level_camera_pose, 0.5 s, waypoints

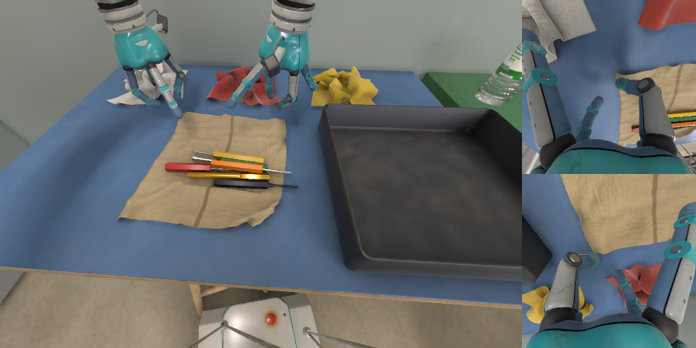R 30 220 365, -10 99 7, -45 -11 89, 24, tips 0 -19 122, 96 0 108, 0 18 122, -92 0 112. L -201 231 388, 9 100 1, 83 -8 55, 28, tips 0 21 123, 96 0 109, 0 -21 123, -96 0 109. Base. Head -9 52. Camera 278, 0 79 62, 100 0 0
R508555341490599507455489589024t500500500i500500500m500500500r500500500 L450558347509600501583492555028t500500500i500500500m500500500r500500500 B500500500 E500500

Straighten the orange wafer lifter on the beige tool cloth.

R504550335498600499413498550027t500499501i501500500m500502501r497500497 Li499500500
